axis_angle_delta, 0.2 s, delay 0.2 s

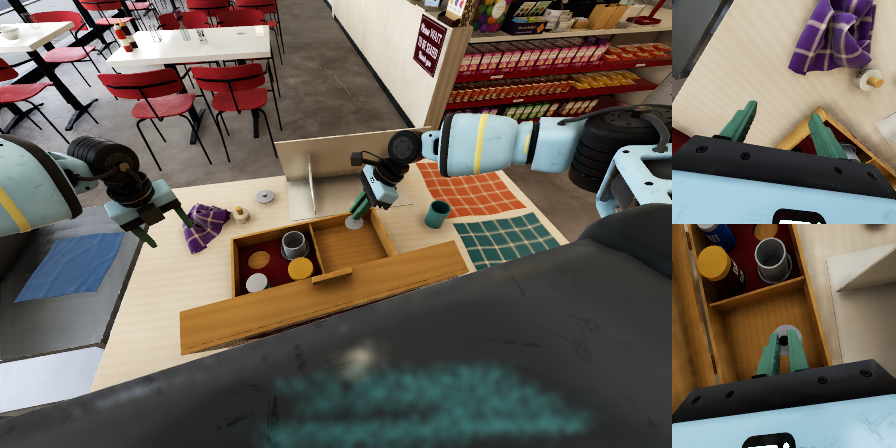R 498 -199 134, 3 51 -86, 100 -6 0, 12. L 553 251 154, 1 0 -100, 43 -90 0, 73. Base. Head -17 52. Camera 106 -22 621, 59 -18 -78, -30 -96 0

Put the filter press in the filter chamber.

right position: 0.8 7.2 -0.1; rotation: 0.85 -0.20 -0.49 0.1; gripper: 0.0
left position: 0.0 0.0 0.0
base: 0.0 0.0 0.0
head: -0.1 0.0
